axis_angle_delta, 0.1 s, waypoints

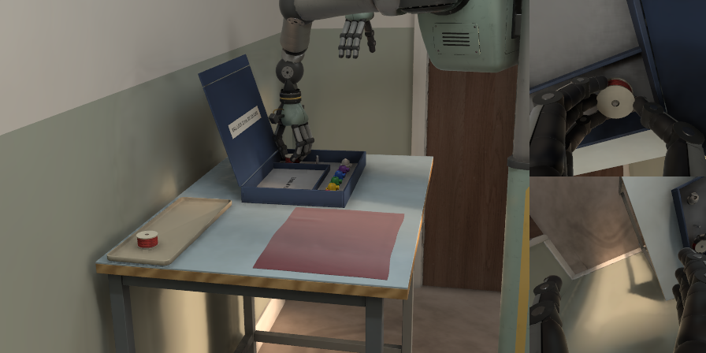R 514 -319 298, 0 0 -100, 0 100 0, 126, tips 0 -75 145, 23 74 147, 0 74 147, -23 74 147. L 581 -42 37, -1 0 -100, 100 -8 -1, 38, tips 0 26 145, 23 -20 146, 0 -29 147, -23 -20 146. Base. Camera -499 1568 535, 57 -78 -28, -81 -58 -4

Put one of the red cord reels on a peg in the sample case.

right position: 0.0 -0.1 0.0; rotation: -0.68 -0.73 -0.12 0.1; index: 0.0 0.0 0.0; middle: 0.0 0.0 0.0; ring: 0.0 0.0 0.0
left position: 0.0 0.0 -0.2; rotation: -0.24 -0.97 -0.02 0.1; gripper: 4.2; thumb: 0.0 0.2 0.0; index: 0.0 -0.2 0.0; middle: 0.0 -0.2 0.0; ring: 0.0 -0.2 0.0
base: 0.0 0.0 0.0
